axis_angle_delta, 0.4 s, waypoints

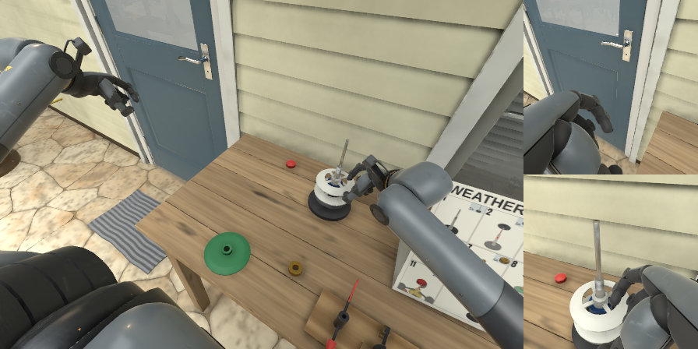R 609 121 924, -12 54 -83, 99 11 -7, 30, tips 17 15 108, 27 78 109, 6 44 75, -13 40 66. L 396 656 1084, 40 -41 -82, -61 -79 10, 24, tips 17 -18 107, 26 -74 109, 6 -43 75, -13 -40 67. Base. Head 36 44. Camera 117 48 1403, 58 42 -69, 58 -81 0

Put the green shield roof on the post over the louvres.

right position: -11.9 8.4 -3.5; rotation: -0.07 0.05 1.00 7.7; gripper: 3.0; thumb: 0.0 -0.1 0.0; index: 0.0 0.0 0.0; middle: 0.0 0.0 0.0; ring: 0.0 0.0 0.0
left position: 0.0 0.0 0.0; gripper: 2.4; thumb: 0.0 0.1 0.0; index: 0.0 0.0 0.0; middle: 0.0 0.0 -0.1; ring: 0.0 0.0 0.0
base: 0.0 0.0 0.0
